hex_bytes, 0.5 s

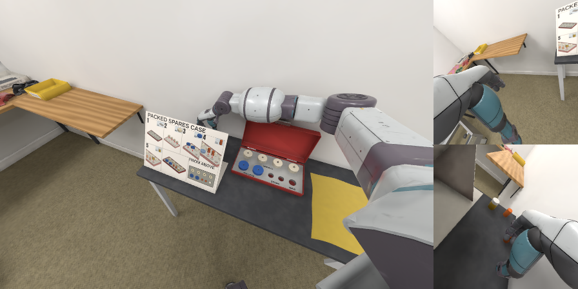R -54 613 676, 7 99 10, -87 1 49, 59, tips 21 18 153, 30 98 155, 5 98 155. L -634 372 22, 0 100 0, 38 0 -93, 119, tips 21 13 152, 30 -130 154, 6 -130 154. Base. Head -22 48. Camera 1486, 0 74 67, 100 0 0

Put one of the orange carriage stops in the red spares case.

756B1280E80675D83D803800800800800800800800800800800800800800800800000800800800800800800800800800800800800800800
